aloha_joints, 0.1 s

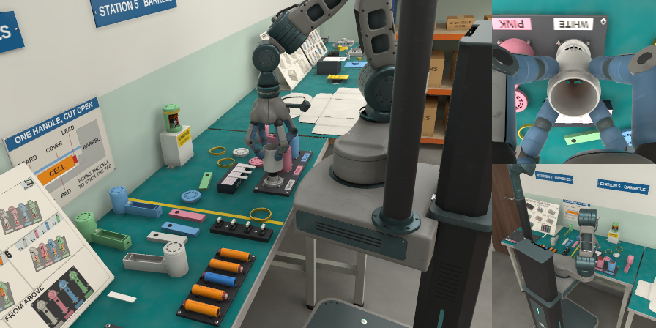R joints 86 -115 4 129 0 47 -28, 323 -29 112, 0 0 -100, 55 84 0, 48, tips 0 -33 155, 33 0 156, 0 33 156, -33 0 156. Torso joints 573. Base. Camera -200 849 592, 51 -73 -45, -84 -54 -8
[1.507, -2.001, 0.071, 2.254, -0.003, 0.820, -0.494, 0.30, 0.000, -0.033, 0.155, 0.033, 0.000, 0.156, 0.000, 0.033, 0.156, -0.033, 0.000, 0.156, 0.573, 0.000, 0.000, 0.000]

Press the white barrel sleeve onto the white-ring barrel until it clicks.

[1.500, -1.995, 0.127, 2.289, -0.002, 0.727, -0.493, 0.21, 0.000, -0.021, 0.150, 0.011, 0.000, 0.146, 0.000, 0.010, 0.145, -0.010, 0.000, 0.145, 0.573, 0.000, 0.000, 0.000]
